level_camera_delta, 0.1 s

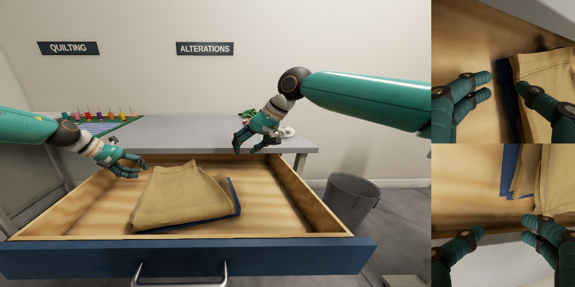R 101 207 440, -34 87 35, -93 -25 -29, 44, tips 0 -31 146, 12 30 147, -12 30 147. L -283 299 453, 49 76 43, 85 -52 -5, 29, tips 0 24 146, 12 -22 147, -12 -22 146. Base. Head 0 23. Camera 1002, 0 39 92, 100 0 0

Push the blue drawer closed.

R500500500500500500501t500500500i500500500m500500500 L492480493500500501499t500499500i500500500m500500500 B500500500 E499500
